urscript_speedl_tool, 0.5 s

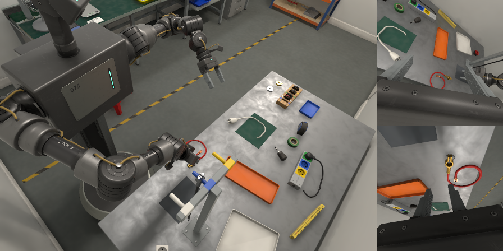R 98 959 513, 43 86 26, -74 17 65, 34. L 193 747 808, 49 59 -64, -55 -36 -75, 110. Base. Camera 1087, 6 80 59, 100 -8 0

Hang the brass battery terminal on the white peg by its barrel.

speedl(in_tool([-0.006, 0.035, 0.070, -0.09, -0.13, 0.39]), a=5) # right
rq_move(176) # right
speedl(in_tool([0.000, 0.000, 0.000, 0.00, 0.00, 0.00]), a=5) # left
rq_move(0) # left
set_base([0.000, 0.000, 0.000])
